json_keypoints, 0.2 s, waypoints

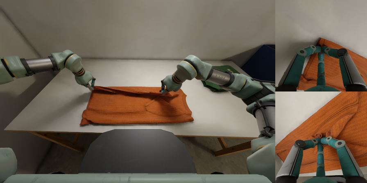R 498 -163 890, 34 17 -93, -83 -41 -38, 1, tips 0 -9 144, 7 3 144, -8 2 144. L 564 322 854, 21 0 -98, 84 -50 19, 2, tips 0 9 144, 7 -3 143, -9 -5 144. Base. Head 0 48. Camera 105 0 1320, 67 0 -75, 0 -100 0
{"right": {"points": [456.7, -182.9, 1001.5, 506.2, -158.6, 894.4, 488.9, -167.3, 886.5], "thumb": [0.0, -9.3, 144.3], "index": [7.4, 2.8, 143.9], "middle": [-7.9, 2.1, 143.6]}, "left": {"points": [538.2, 322.3, 971.2, 573.4, 316.7, 856.1, 554.6, 327.8, 851.9], "thumb": [0.0, 8.9, 144.0], "index": [7.4, -3.3, 143.5], "middle": [-8.9, -5.4, 143.8]}, "base": [0.0, 0.0, 0.000], "head": [0.001, 0.836]}

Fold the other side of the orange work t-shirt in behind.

{"right": {"points": [452.8, -183.3, 997.4, 507.4, -156.7, 892.6, 479.4, -170.7, 879.9], "thumb": [0.0, 8.1, 133.4], "index": [-16.5, -9.4, 125.8], "middle": [14.7, -8.5, 126.6]}, "left": {"points": [536.3, 322.0, 970.7, 575.7, 314.0, 856.6, 549.5, 329.7, 850.7], "thumb": [0.0, -8.3, 132.9], "index": [-14.3, 8.5, 126.5], "middle": [14.1, 8.3, 126.7]}, "base": [0.2, 0.0, 0.000], "head": [-0.001, 0.836]}
